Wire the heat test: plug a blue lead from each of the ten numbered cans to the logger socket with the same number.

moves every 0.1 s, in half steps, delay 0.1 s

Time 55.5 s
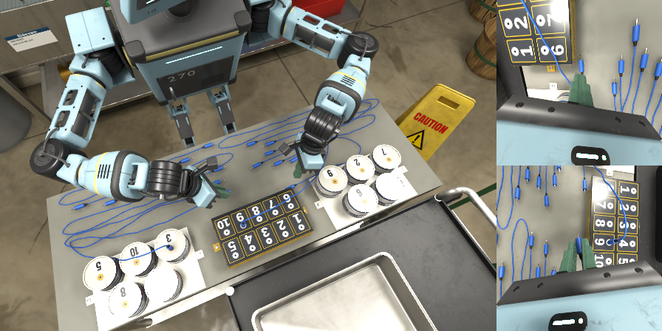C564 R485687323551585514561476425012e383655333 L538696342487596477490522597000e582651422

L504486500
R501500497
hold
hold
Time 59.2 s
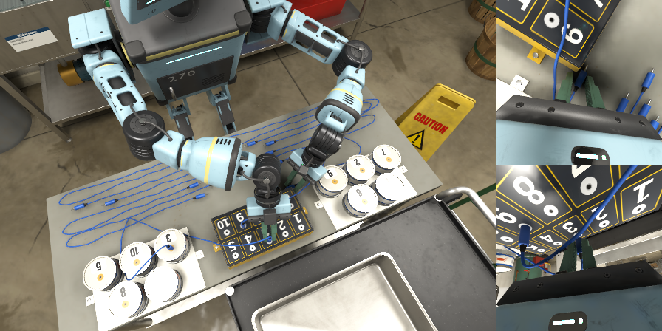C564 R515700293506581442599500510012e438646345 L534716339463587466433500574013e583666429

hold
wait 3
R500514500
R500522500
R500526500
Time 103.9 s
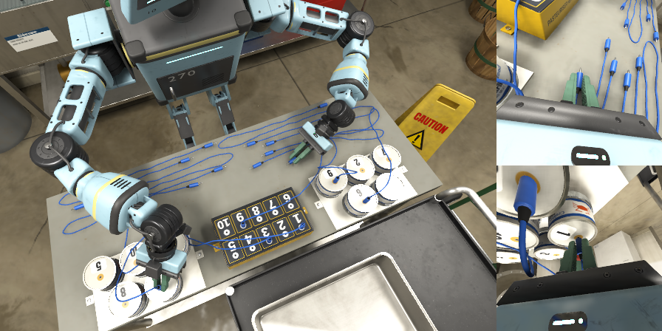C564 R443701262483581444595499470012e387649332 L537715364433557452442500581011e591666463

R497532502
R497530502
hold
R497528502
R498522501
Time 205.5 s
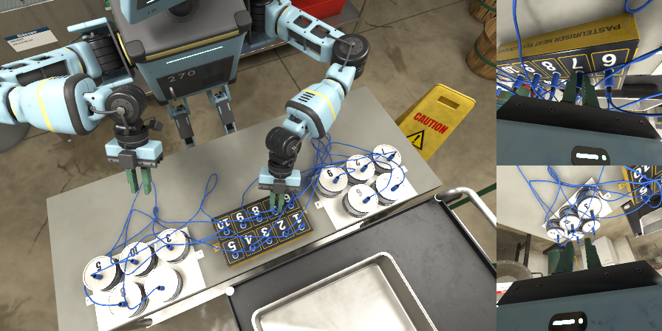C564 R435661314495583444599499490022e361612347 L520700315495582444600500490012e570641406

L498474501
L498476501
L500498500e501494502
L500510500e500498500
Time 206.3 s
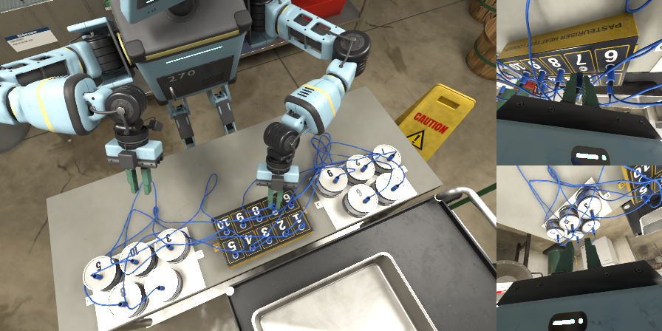C564 R435661314495583444599499490022e361611347 L517697318495582444600500490012e570639407

L490500511
L500500500
L515500482
L530502465
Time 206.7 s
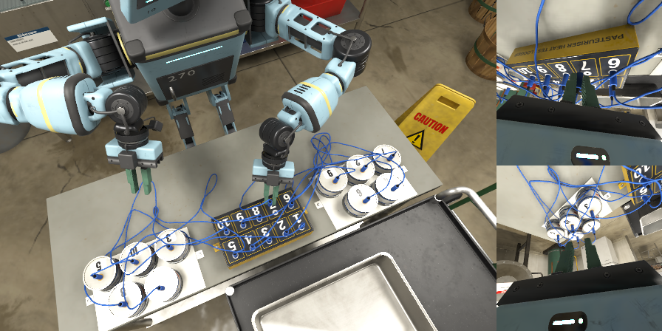C564 R435661314495583444599499490022e361611347 L516697319495583444600500490012e570639407

L530502465
L525500471
L520498476e494496494
L516500481
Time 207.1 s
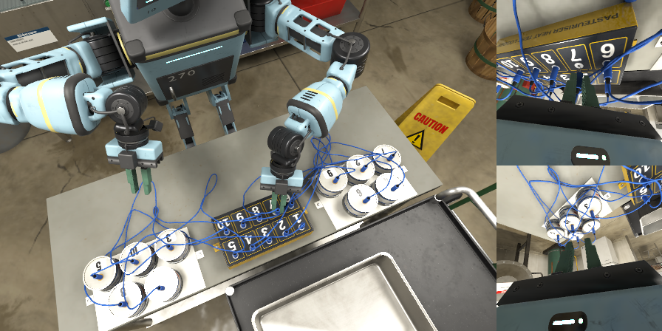C564 R435661314495583444599499490022e361612347 L522697312495583444600500490012e569640405

L512500488
L503500498
L494500509
L486500516
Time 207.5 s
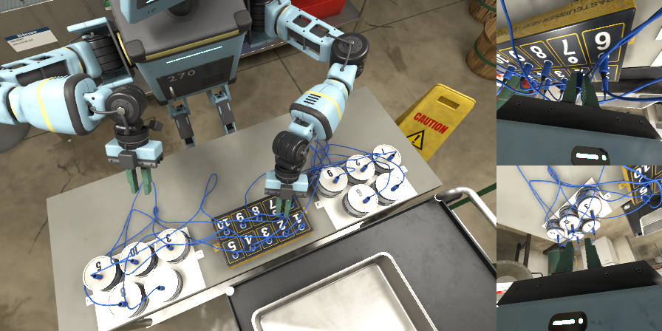C564 R435661314495583444599499490022e361612347 L524697311495583444600500490012e569640405

L480498521
L481496523
L488498514
hold
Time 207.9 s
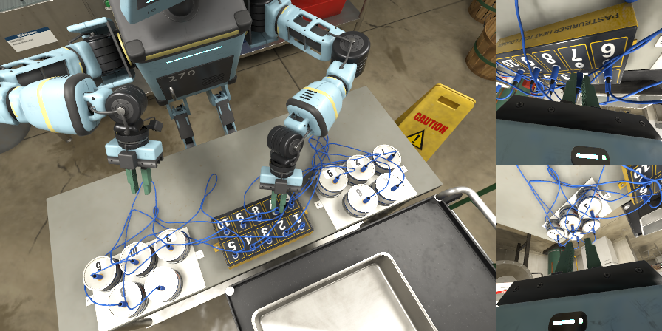C564 R435661314495583444599499490022e361612347 L520697315495582444600500490012e570640406

hold
hold
L500504500
L500508500
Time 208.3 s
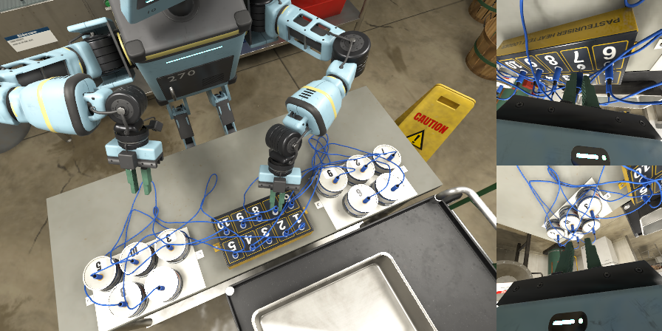C564 R435662314495583444599499490022e361612347 L520697315495583444600500490012e570640406

L500510500
L500512500
L498514501
L499514503
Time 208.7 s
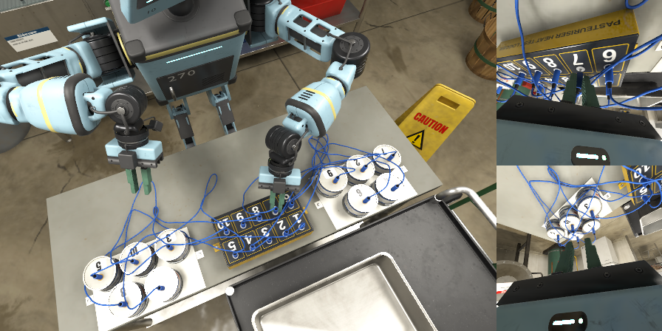C564 R435661314495583444599499490022e361612347 L520699315495582443600499491012e570641406

L499514503
hold
hold
L499516503
L501524502
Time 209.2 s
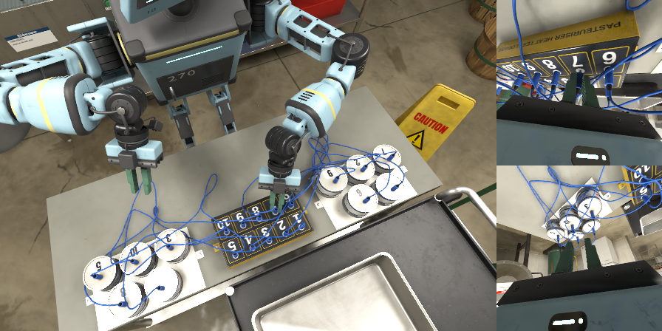C564 R435662314495583444599499490022e361612347 L520699315495582443600499490012e570642406

L502530503
L502534503
L504534502e498506497
L504532502
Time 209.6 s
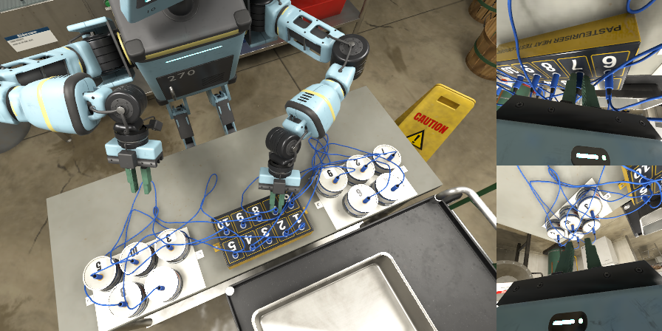C564 R435661314495583444599499490022e361612347 L520701315495581442600500490012e570643406

hold
hold
L501524502
L501516502
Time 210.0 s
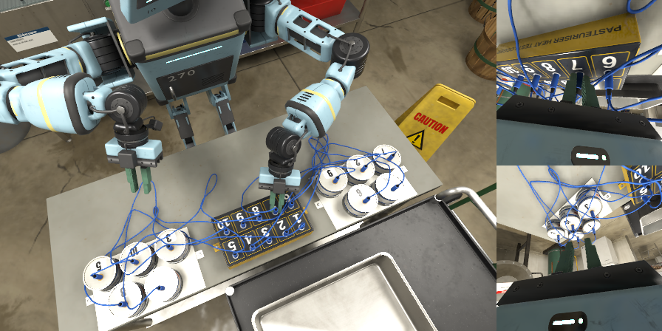C564 R435661314495583444599499490022e361612347 L520701315494581441600500490012e570642406

L500506500
L498498501
L498496501
hold
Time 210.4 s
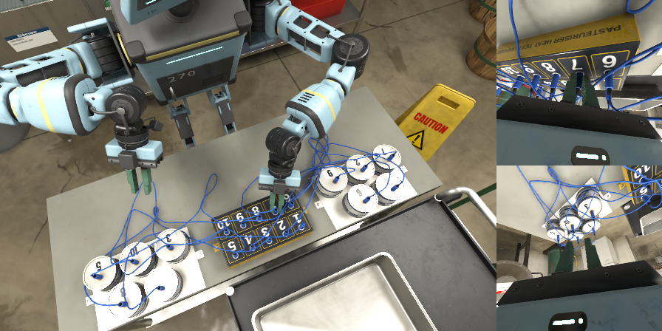C564 R435662314495583444599499490022e361612347 L520701315495582443600500490012e570642406

hold
hold
L498498501500502500510
hold
L499500503
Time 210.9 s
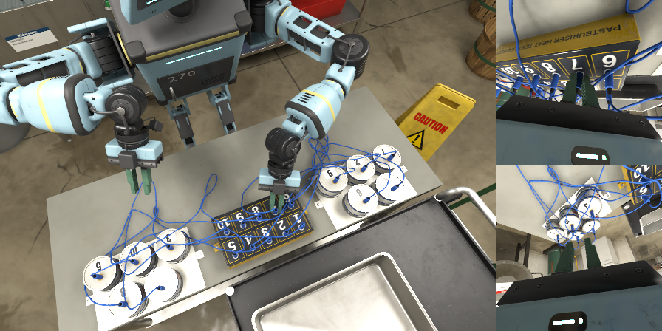C564 R435661314495583444599499490022e361612347 L520701315495582444599499490021e570641406

hold
L503492505
L502474511
L500450523
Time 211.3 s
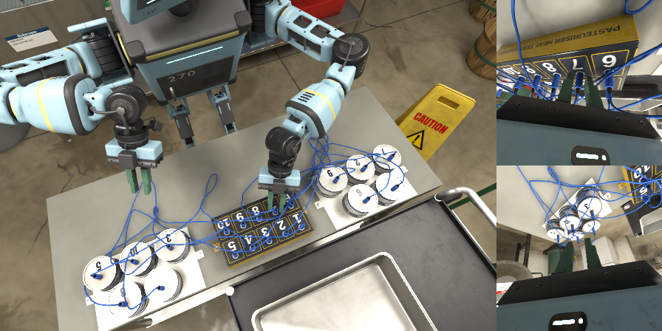C564 R435662314495583444599499490022e361612347 L520699316495582444599499490022e571640407

L498432536e515458524
L495414543e516448530
L493406546e514450531
L506414557e524456544
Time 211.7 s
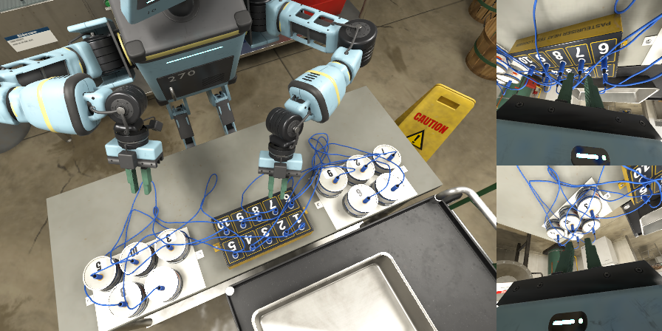C564 R435661314495583444599499490022e361612347 L520685323495582443599499490022e573633411

L528426565501498502500
L554450573
L572470576
L579480576e547508600
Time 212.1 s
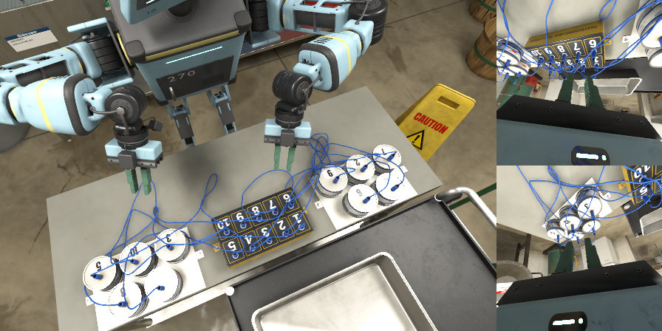C564 R435662314495583444599499490022e361612347 L527669339495582443600500490022e583627430

L579482576e540510604
L578480574e531514601
L576482571
L564482559
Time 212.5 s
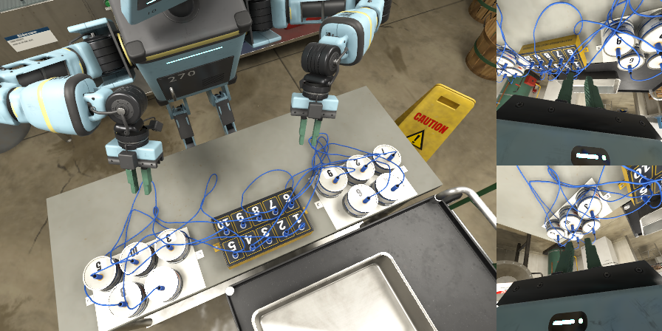C564 R435662314495583444599499490022e361612347 L542665353494582444600500490022e589629447

L550490547
L532492530
L519496519
L510498508
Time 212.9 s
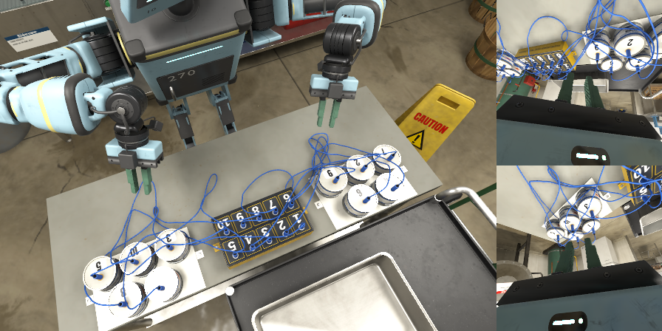C564 R435662314495583444599499490022e361611347 L554662364494582443600500490022e592633462

hold
hold
hold
hold
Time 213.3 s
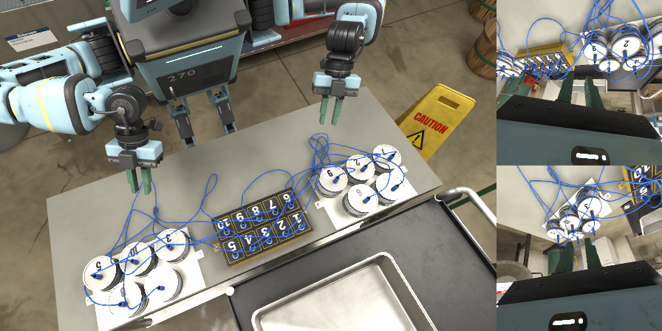C564 R435662314495583444599499490022e361611347 L555661365494582444600500490022e592633463

hold
hold
hold
hold
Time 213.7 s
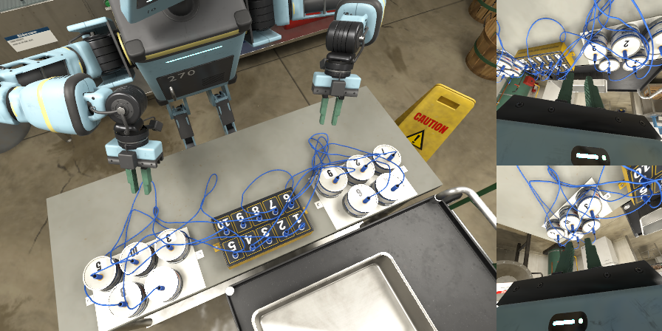C564 R435662314495583444599499490022e361611347 L555661365494582444600500490022e592633463

hold
hold
hold
hold
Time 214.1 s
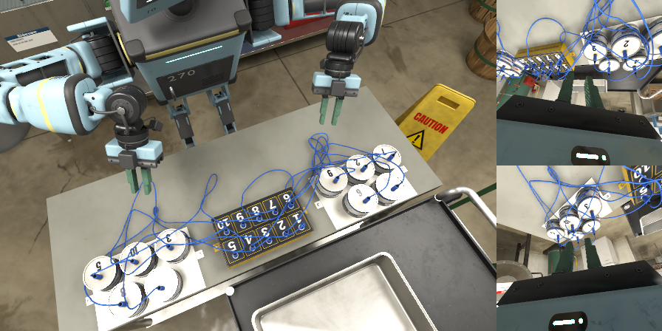C564 R435662314495583444599499490022e361611347 L555661365494582444600500490022e592633463

done
